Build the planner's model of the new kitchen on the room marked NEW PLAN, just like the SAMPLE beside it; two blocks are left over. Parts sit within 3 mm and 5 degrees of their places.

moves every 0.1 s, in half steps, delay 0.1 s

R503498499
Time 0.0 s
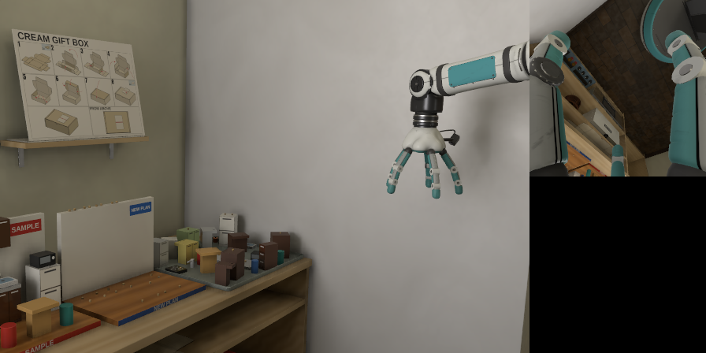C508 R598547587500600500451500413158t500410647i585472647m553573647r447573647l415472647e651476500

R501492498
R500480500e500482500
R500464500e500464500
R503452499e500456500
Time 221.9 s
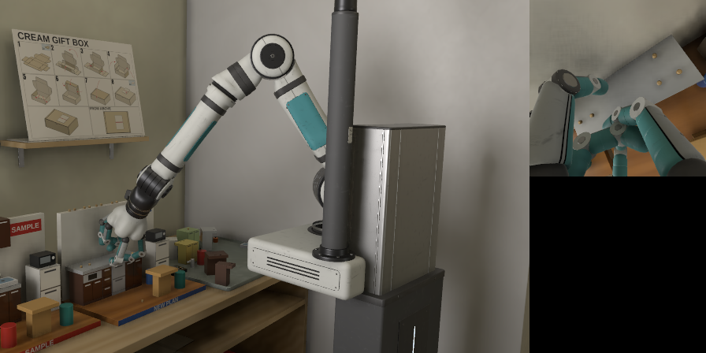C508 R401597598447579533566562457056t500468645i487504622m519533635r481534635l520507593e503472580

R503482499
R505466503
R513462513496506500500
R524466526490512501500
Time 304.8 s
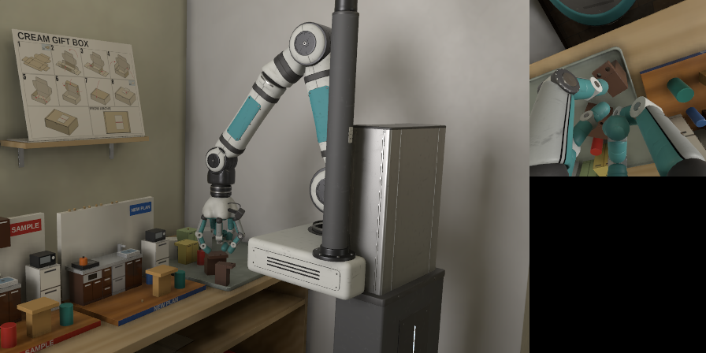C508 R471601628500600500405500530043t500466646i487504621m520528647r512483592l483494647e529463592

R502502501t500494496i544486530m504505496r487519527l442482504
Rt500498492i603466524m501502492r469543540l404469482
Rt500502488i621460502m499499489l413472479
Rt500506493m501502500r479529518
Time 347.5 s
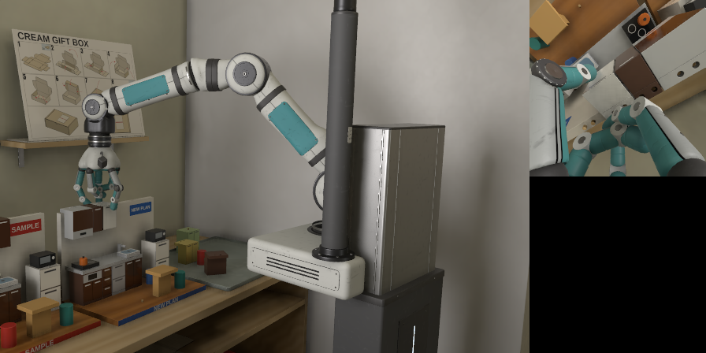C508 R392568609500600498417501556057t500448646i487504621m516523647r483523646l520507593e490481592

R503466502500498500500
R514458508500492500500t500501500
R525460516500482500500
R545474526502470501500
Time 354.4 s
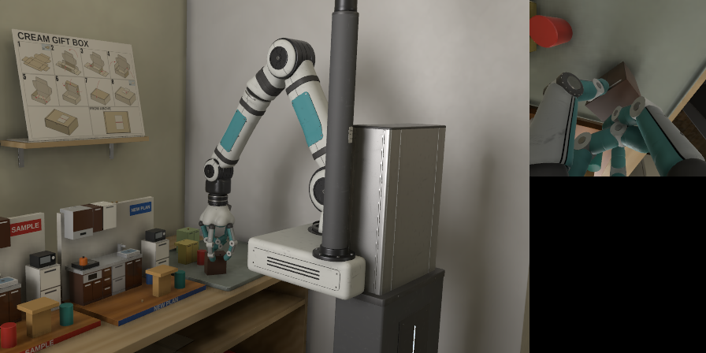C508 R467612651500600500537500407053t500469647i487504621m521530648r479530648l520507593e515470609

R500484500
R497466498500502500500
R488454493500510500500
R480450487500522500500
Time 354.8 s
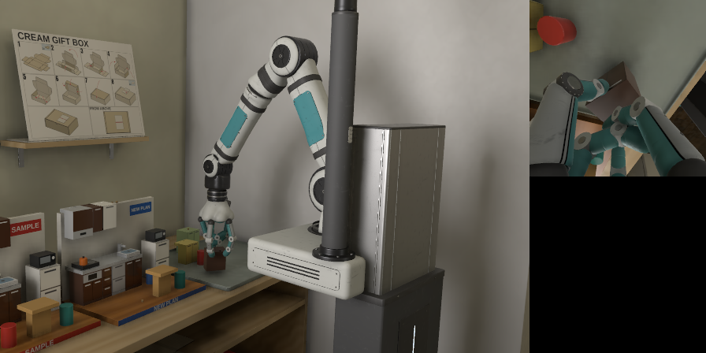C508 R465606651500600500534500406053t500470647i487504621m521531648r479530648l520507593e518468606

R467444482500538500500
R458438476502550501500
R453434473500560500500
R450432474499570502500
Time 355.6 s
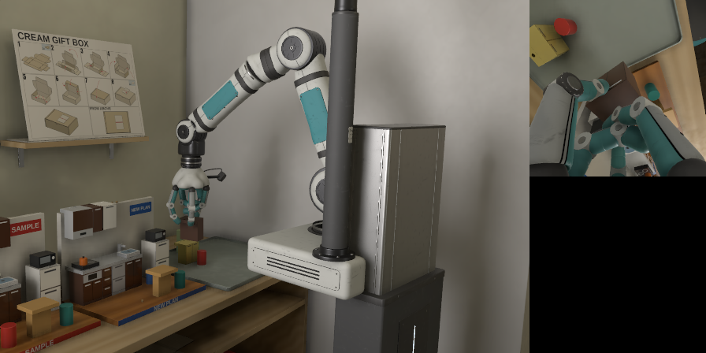C508 R445580640500600501445501416053t500470647i487504621m521531648r479530648l520507593e521465596

R452450475499574502500
R450454474499574502500
R448458470499576502500
R445460468499576502500
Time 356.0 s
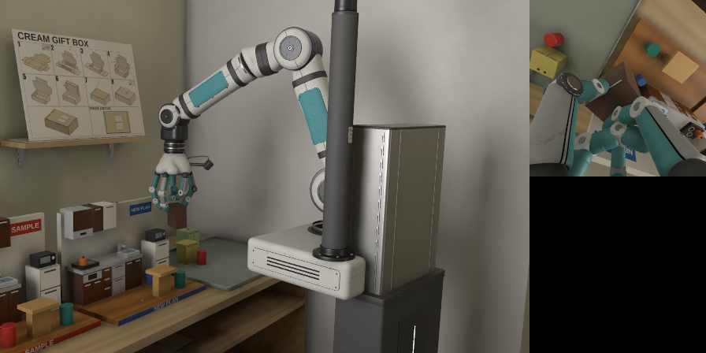C508 R435572635500600501412500452053t500470647i487504621m521531648r479530648l520507593e519466595

R442462469499574502500
R438466466499574502500
R435472464499572502500
R433474463499568502500
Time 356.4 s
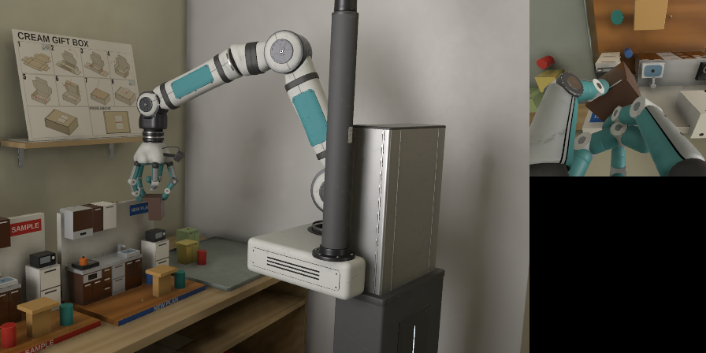C508 R419564627500600501401500512053t500470647i487504621m521531648r479530648l520507593e511469594

R438476466499560502500
R445482471499548502500
R454490476499536502500
R463500480501526503500
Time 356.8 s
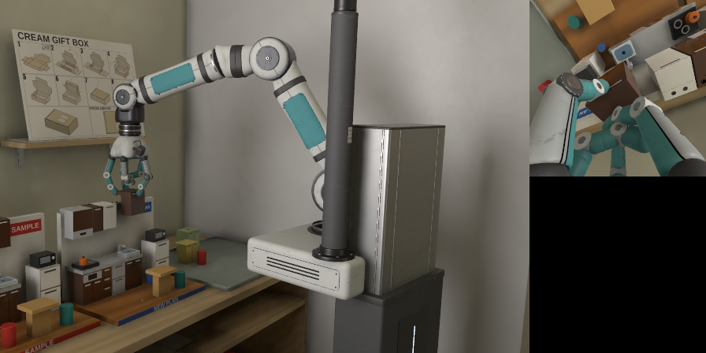C508 R408560621500600501411500545053t500470647i487504621m521531648r479530648l520507593e504472594

R480512487501516503500
R492518495500508500500
R500512500500504500500
hold
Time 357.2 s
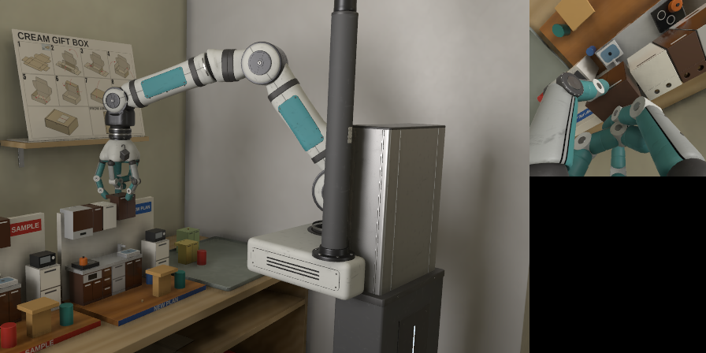C508 R403563618500600501416499555053t500470647i487504621m521531648r479530648l520507593e499475593

hold
R504498500
hold
R500502500
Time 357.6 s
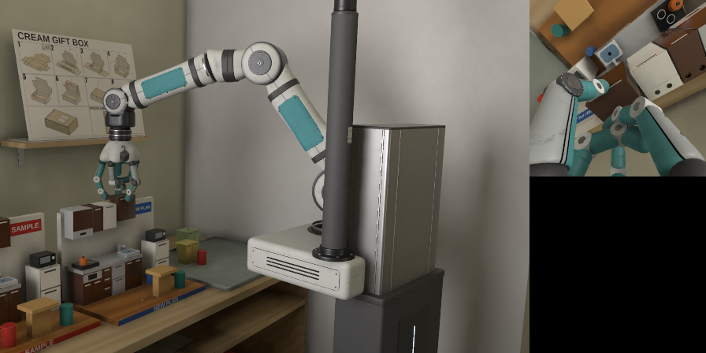C508 R403564619499600501417499555053t500470647i487504621m521531648r479530648l520507593e499475593

R498504499501500503500
R498506499
R501506498
R501506498502500501500
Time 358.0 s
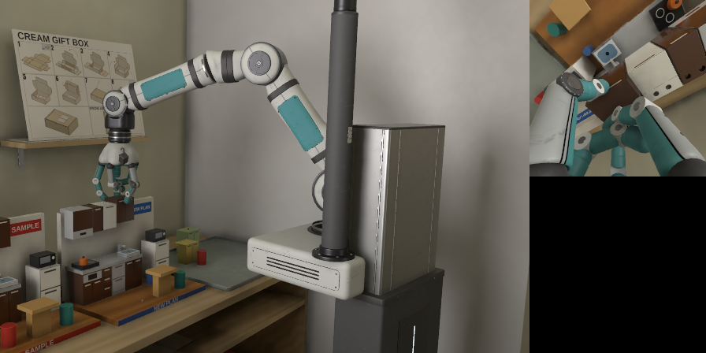C508 R402565618498600502417498555053t500470647i487504621m521531648r479530648l520507593e499475593

R503506499
R503506499
R503506499
R503504499
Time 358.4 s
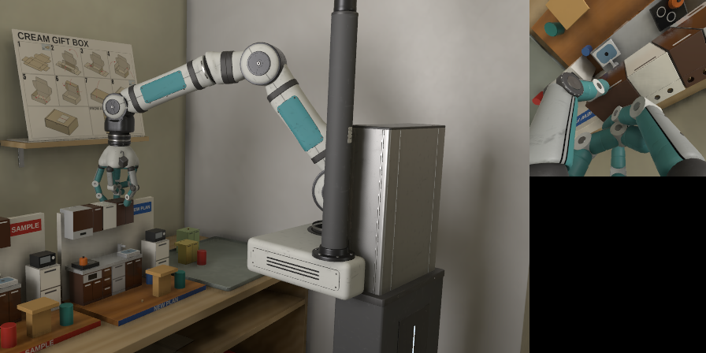C508 R402567618498600502417497555054t500470647i487504621m521531648r479530648l520507593e499475593

hold
hold
Rt500486499m506509500r494509500
Rt500488498m506508500r494508500
Rt500489497m506508500r494508500
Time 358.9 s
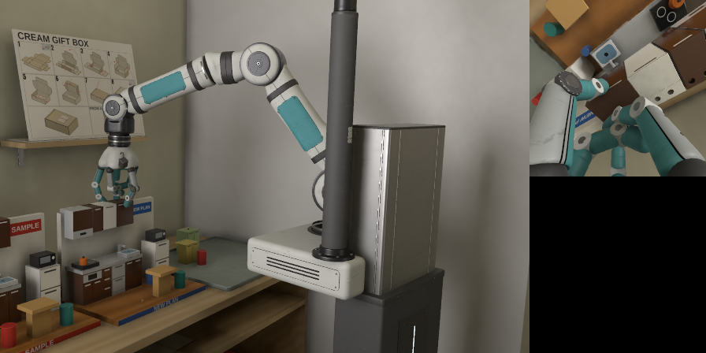C508 R402568618498600502417497555066t500462646i487504621m524535648r476535648l520507593e498475593

Rt500493499
Rt500500501m501500499r499500499
Rt500503502m500498499r500498499
hold
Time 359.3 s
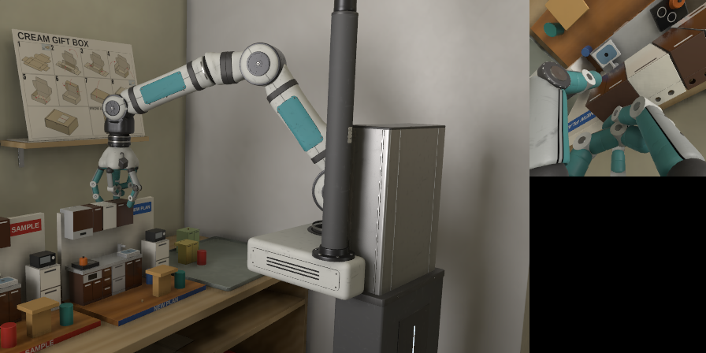C508 R402568618498600502417497555073t500458646i487504621m526538648r473537647l520507593e498475593

Rt500503501
Rm500499499
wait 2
R503482502
R505466503
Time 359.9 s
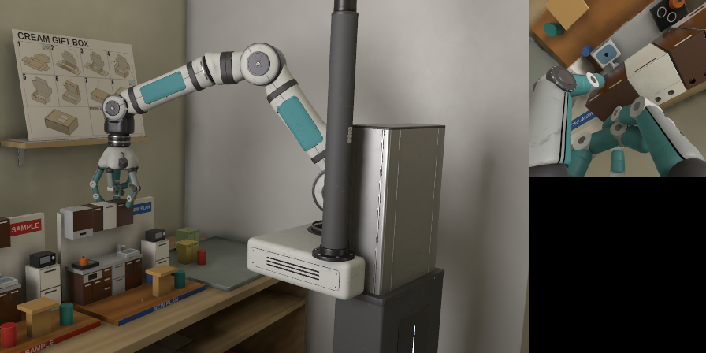C508 R402568618498600502417497555070t500461647i487504621m526536647r473537647l520507593e498475593

R516460508500494500500
R530464516500486500500
R548476530500478500500
R562488543502472501500
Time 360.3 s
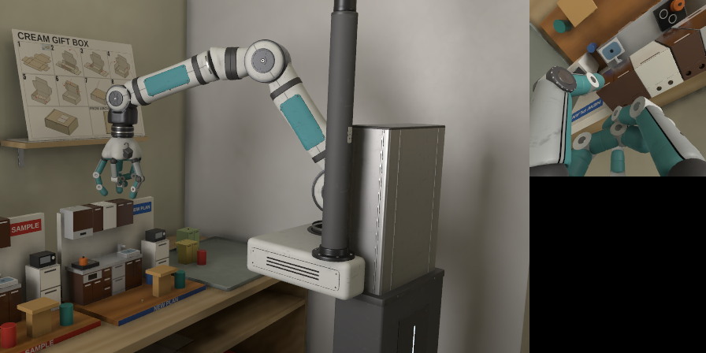C508 R406560621498600502413497549070t500461647i487504621m526536646r473537647l520507593e504472593

R577498557502460501500
R588506567502448501500
R593518574503438502500
R594528577504430500500
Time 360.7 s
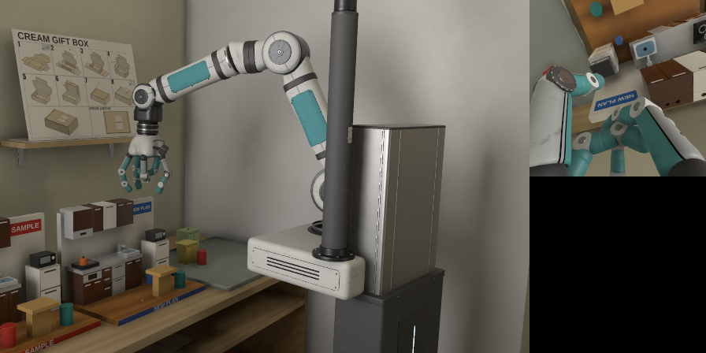C508 R423561634496600502402495518070t500461647i487504621m526536646r473537647l520507593e517466595

R586544574504426500500
R576558571506426501500
R566572569507426500500
R555580567509426501500
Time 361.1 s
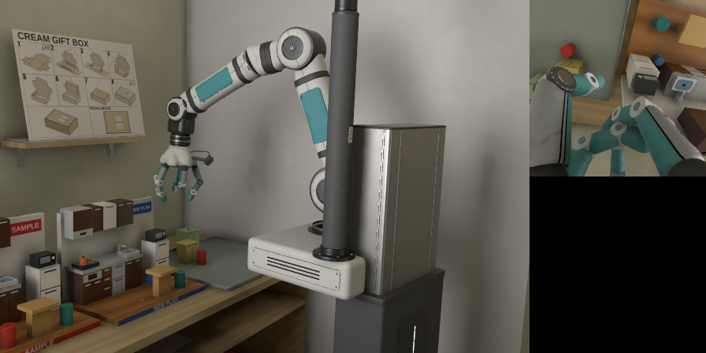C508 R440572650493600503407494464070t500461647i487504621m526536646r473537647l520507593e522466598

R545588568509430501500
R538588568509434501500
R530582561507442500500
R522572551506454501500
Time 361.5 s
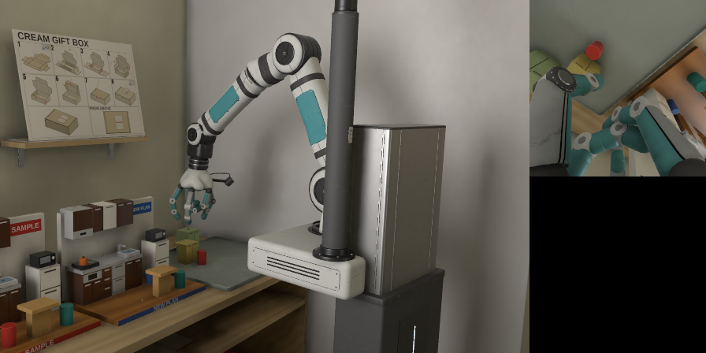C508 R448589663491600504433497426070t500461647i487504621m526536646r473537647l520507593e518468606

R516560543504466500500
R513552536504474500500
R511544528504480500500
R511538521502486501500
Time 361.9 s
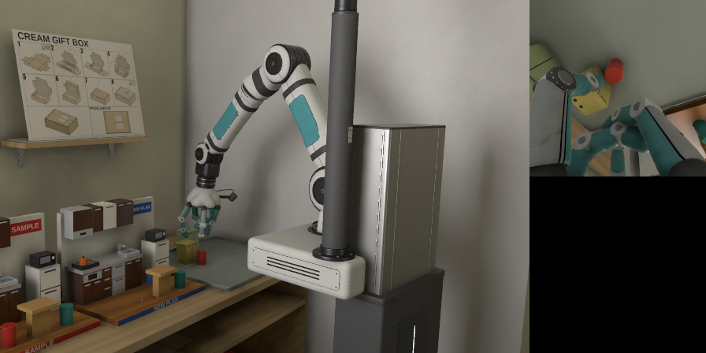C508 R452603673490599504456499410070t500461647i487504621m526536646r473537647l520507593e513474615

R507532511502492501500
R504526505
R503514499
R501504498500500500500
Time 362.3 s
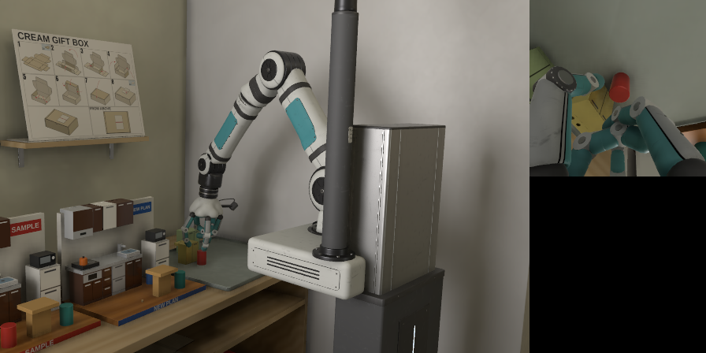C508 R453611676489599504463500407070t500461647i487504621m526536646r473537647l520507593e510477620

hold
hold
Rt500508500m495492501r507491500
Rm495493501r506492500
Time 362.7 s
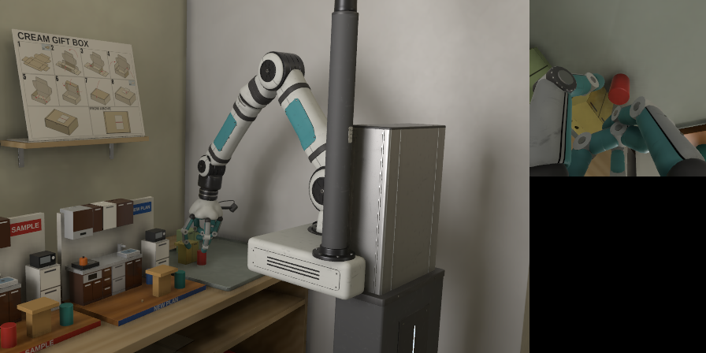C508 R453611676489599504463500407067t500462647i487504621m526535647r474535647l520507593e510478620

Rt500507500m495493501r506492500
Rm495493499r505493499
Rm496495499
hold
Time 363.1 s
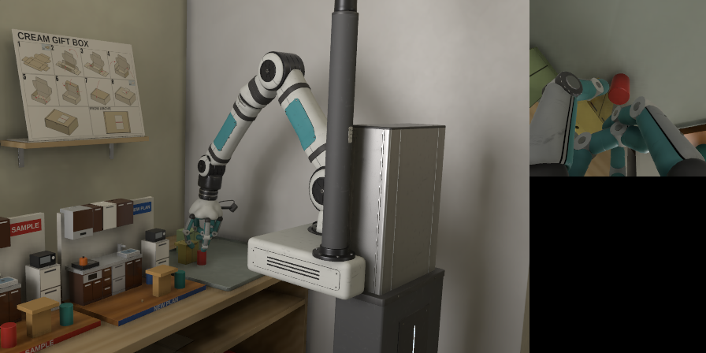C508 R453611676489599504463500407048t500469647i487504621m520526647r481526647l520507593e510478620

Rr501499500
hold
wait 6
R502512501
R502526501502500501500
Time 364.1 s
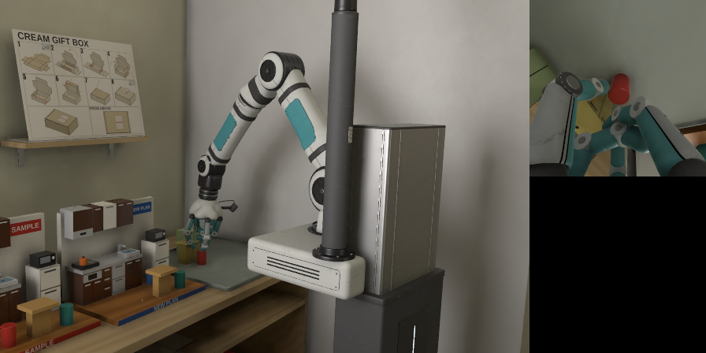C508 R453612676489599504463500407046t500469647i487504621m518525647r482525647l520507593e510478620

R500530500
R501526498
R503520499
R503514499
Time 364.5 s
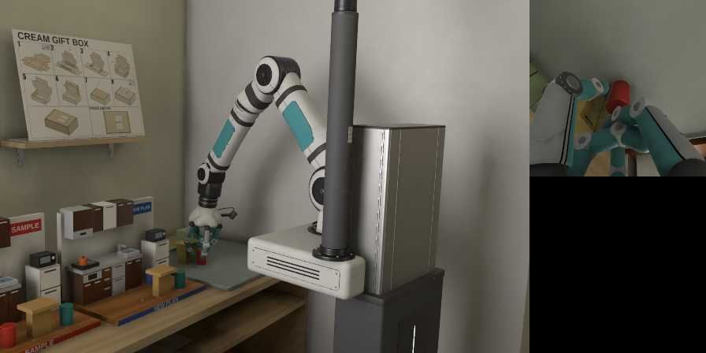C508 R453618676489599505463500407046t500469647i487504621m518525647r482525647l520507593e508480622

R503508499
hold
hold
hold
Rt500512500m496494501r504494501
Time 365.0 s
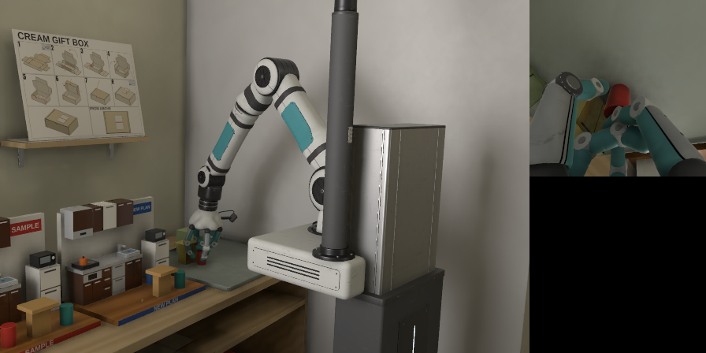C508 R453620676489599505463500407046t500469647i487504621m518525647r482525647l520507593e507481623

hold
Rm496494501r504494501
Rm495493499r505493499
hold
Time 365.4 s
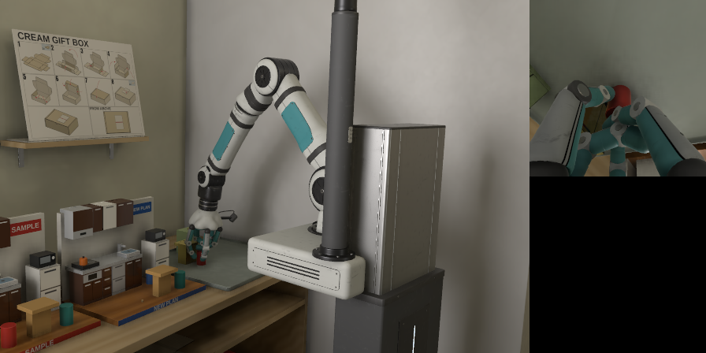C508 R453620676489599505463500407029t500480647i487504621m514519648r486519648l520507593e507481623

Rt500503499m494493498r505493498
Rt500505497m492492497r508491496
Rt500508496m491492496r509490495
Rt500511494m490490494r511490493
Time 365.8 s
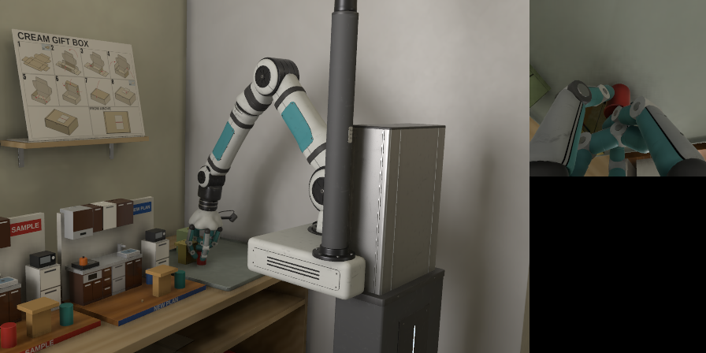C508 R453620676489599505463500407025t500479648i487504621m513516648r487516648l520507593e507481623

Rt500514492m489490493r512491493
Rt500517491m488491493r513492493
hold
R502496501
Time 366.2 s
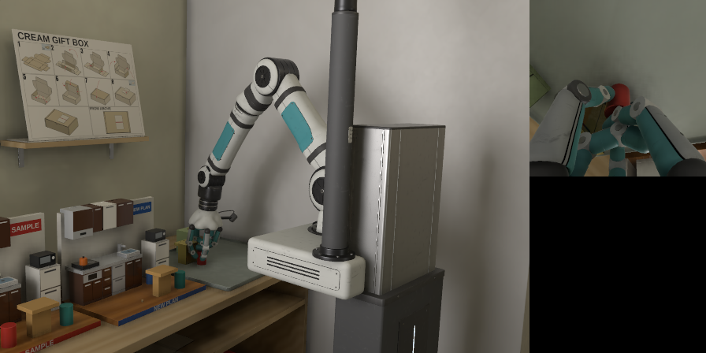C508 R453620676489599505463500407025t500481647i487504621m513517648r488517648l520507593e507481623

R502482501
R501468498
R501458487499504502500
R497456475499510502500
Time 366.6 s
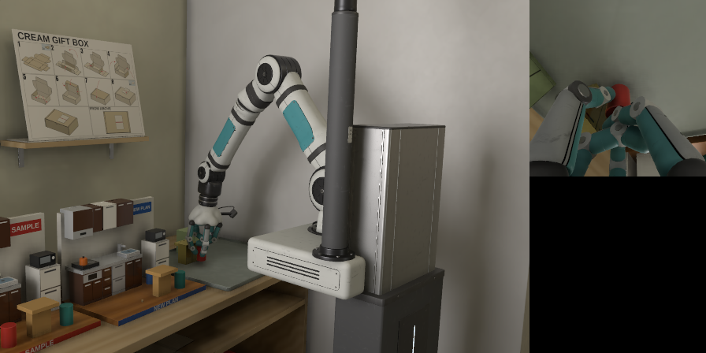C508 R453615675489599505462500407025t500481647i487504621m513517649r488517648l520507593e508480622

R494454456498518499500
R488454440498524499500
R484452424498532499500
R480446410498542499500
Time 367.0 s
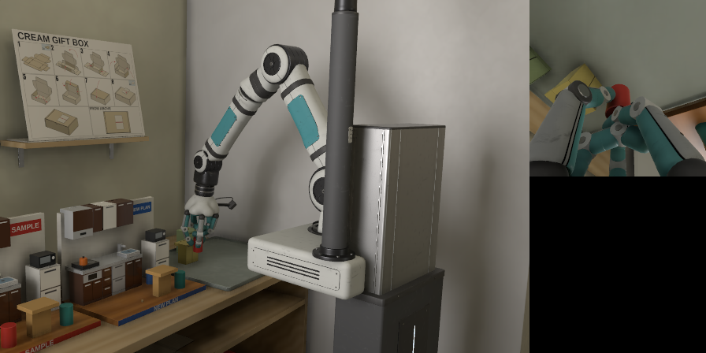C508 R450604662490599506445500416025t500481647i487504621m513517649r488517648l520507593e513472610

R478442399497552498500
R476442391496558500500
R474450387497562501500
R471458388497564501500
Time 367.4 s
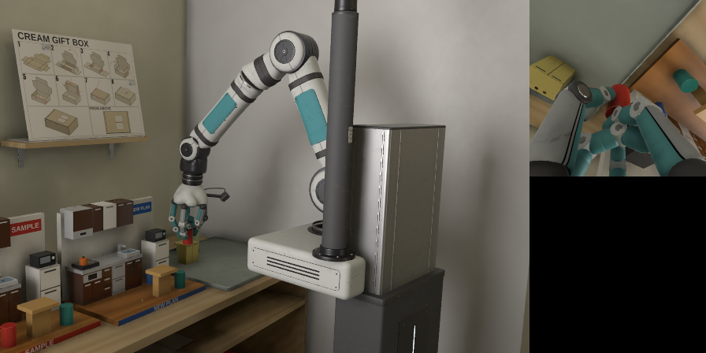C508 R445594642493599508419499441025t500481647i487504621m513517649r488517648l520507593e517467599

R468474388497564501500
R465488389499564502500
R464502388499564502500
R462514387499564502500
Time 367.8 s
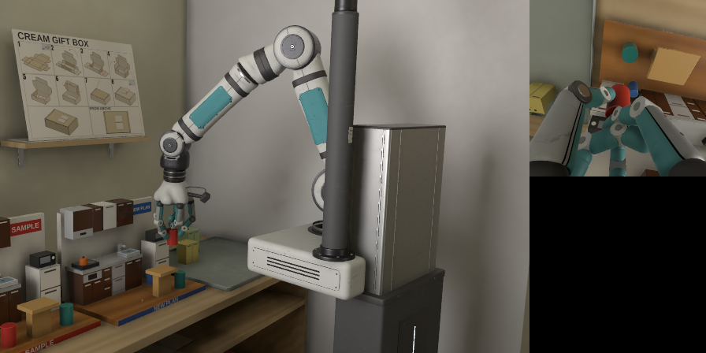C508 R436589615497599511400498491025t500481647i487504621m513517649r488517648l520507593e517466589

R461524389499562502500
R462528391500558504500
R466534403500550504500
R472540419501540503500
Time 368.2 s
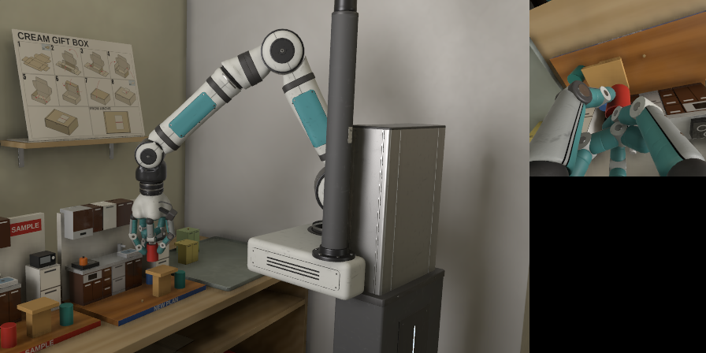C508 R428595594500599512404497529025t500481647i487504621m513517649r488517648l520507593e510468584

R482546446501532503500
R491550476499524502500
R499548497499518502500
R504544505499514502500
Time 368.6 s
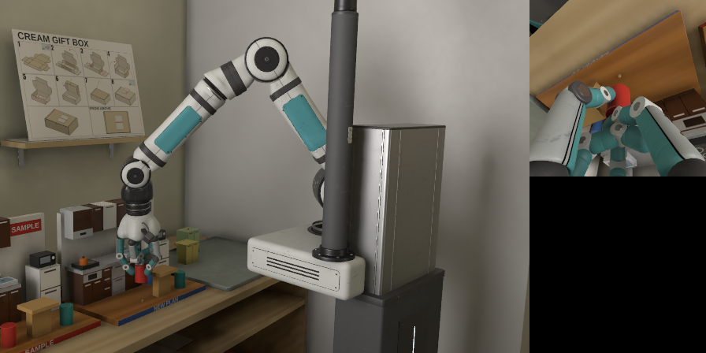C508 R425607584503599513414496550025t500481647i487504621m513517649r488517648l520507593e498475579

R506536506499510502500
R504530505
R503520502502502501500
hold
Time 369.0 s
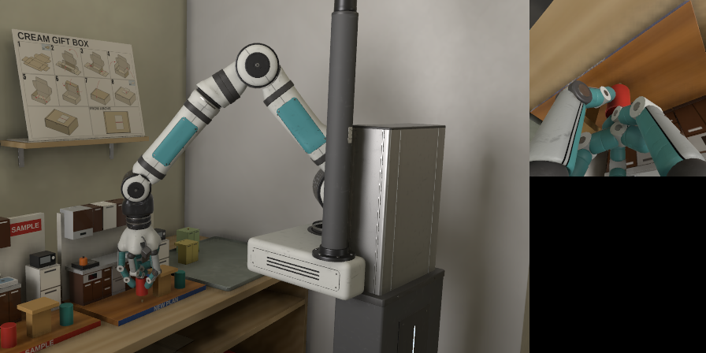C508 R425614585503599513416495554025t500481647i487504621m513517649r488517648l520507593e494477580

R503500499
R502498501499500502500
hold
hold
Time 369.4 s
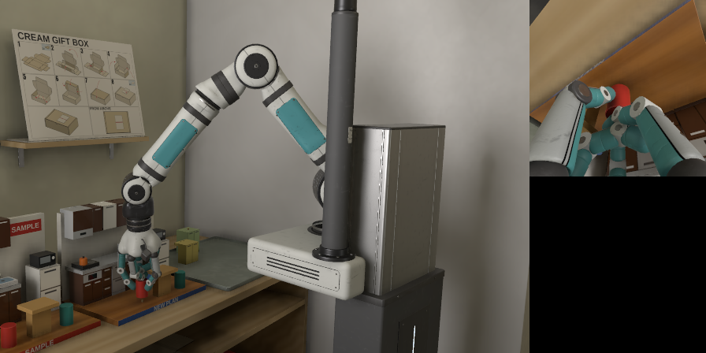C508 R425614585502599513416495555025t500481647i487504621m513517649r488517648l520507593e494478580

R503500499
R504502500499500502500
R504506500
R504506500499502502500
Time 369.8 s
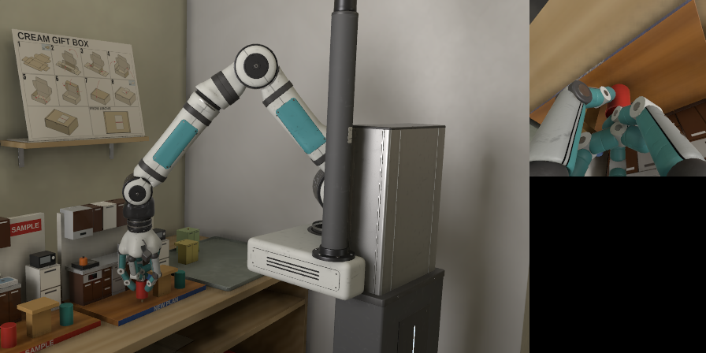C508 R425615585502599512416495555025t500481647i487504621m513517649r488517648l520507593e494478580

R503506499
R503506499499500502500
R502506501
R502506501
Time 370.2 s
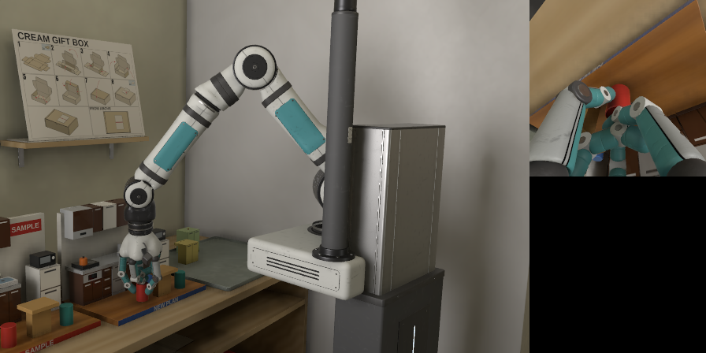C508 R425617585501599512417494555025t500481647i487504621m513517649r488517648l520507593e493478580

R502504501
R503502499
hold
hold
